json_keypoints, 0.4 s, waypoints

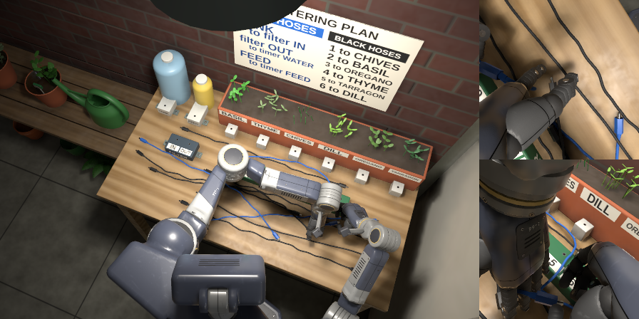R 500 -92 955, -22 25 -94, 76 65 0, 10, tips 17 29 106, 18 65 108, 6 43 74, -10 40 66, -22 39 60. L 438 19 936, -24 66 -71, -25 66 70, 49, tips 68 -87 86, 34 -146 93, 5 -156 99, -23 -147 94, -49 -123 83. Base. Camera -24 -114 2372, 33 27 -91, 61 -79 -2
{"right": {"points": [526.6, -121.6, 1067.9, 488.8, -101.7, 954.8, 512.0, -81.9, 954.6], "thumb": [17.2, 28.6, 106.1], "index": [17.7, 64.9, 107.6], "middle": [6.1, 43.3, 74.1], "ring": [-9.9, 40.1, 66.1], "little": [-21.5, 39.0, 59.8]}, "left": {"points": [467.0, -60.9, 1021.1, 429.6, 41.4, 960.1, 446.8, -4.3, 911.7], "thumb": [68.2, -87.2, 86.3], "index": [34.4, -145.9, 93.1], "middle": [5.2, -156.2, 99.0], "ring": [-22.9, -147.5, 94.2], "little": [-49.0, -123.0, 83.2]}, "base": [0.0, 0.0, 0.000]}

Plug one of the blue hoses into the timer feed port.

{"right": {"points": [520.4, -120.2, 1049.9, 484.1, -99.8, 936.3, 507.3, -80.3, 936.4], "thumb": [17.3, 28.4, 106.1], "index": [17.7, 65.0, 107.3], "middle": [6.1, 43.3, 74.2], "ring": [-9.9, 40.1, 66.2], "little": [-21.2, 38.5, 59.4]}, "left": {"points": [467.2, -60.9, 1021.1, 429.7, 41.5, 960.2, 447.0, -4.4, 911.6], "thumb": [68.3, -87.3, 86.2], "middle": [5.2, -157.3, 97.3], "ring": [-22.7, -148.1, 93.7], "little": [-49.2, -123.7, 81.8]}, "base": [-0.1, -0.2, 0.000]}
